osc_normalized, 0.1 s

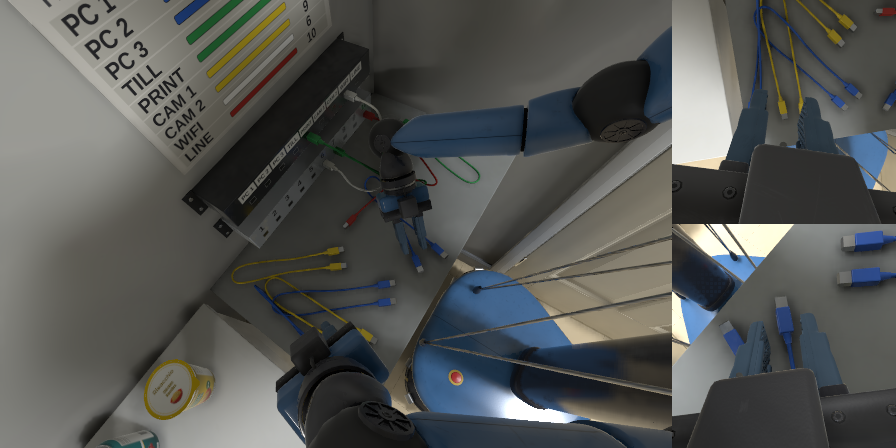R 374 26 849, -55 44 -71, 66 75 -5, 28. L 385 287 1056, 46 -15 -87, -31 -95 0, 28. Base. Camera 308 269 1464, 34 -29 -90, -81 -57 -13

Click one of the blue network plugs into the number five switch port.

[-0.023, 0.017, -0.044, -0.004, -0.006, 0.017, 0.41, 0.000, 0.000, 0.000, 0.000, 0.000, 0.000, 0.41, 0.000, 0.000, 0.000]
